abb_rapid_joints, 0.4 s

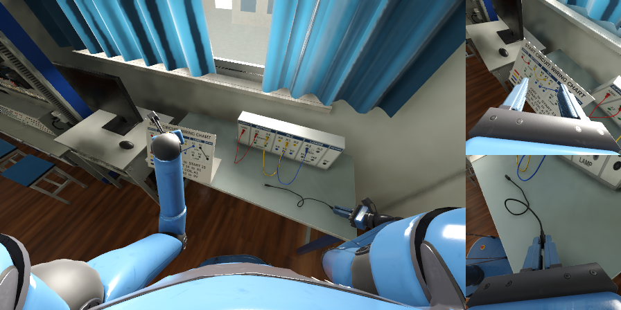R joints 71 13 77 -135 105 -105, 346 -527 60, 56 46 -69, 64 -77 0, 11. L joints -9 16 134 156 98 14, 574 225 382, 77 28 -57, 34 -94 0, 60. Torso joints 708. Base. Camera 105 -4 847, 61 -3 -79, -5 -100 0
T_ROB_R: MoveAbsJ [71.2,13.5,76.8,-135.2,105.2,-104.6], vmax, fine, tool0;
T_ROB_R: g_MoveTo 10.8;
T_ROB_L: MoveAbsJ [-9.2,15.9,134.0,156.3,97.9,14.3], vmax, fine, tool0;
T_ROB_L: g_MoveTo 59.9;
Set_torso [708.4];
Set_base [0.0,0.0,0.0];

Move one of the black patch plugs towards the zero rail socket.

T_ROB_R: MoveAbsJ [68.8,21.3,60.6,-142.1,107.1,-121.0], vmax, fine, tool0;
T_ROB_R: g_MoveTo 0.0;
Set_base [-0.1,-0.1,0.0];
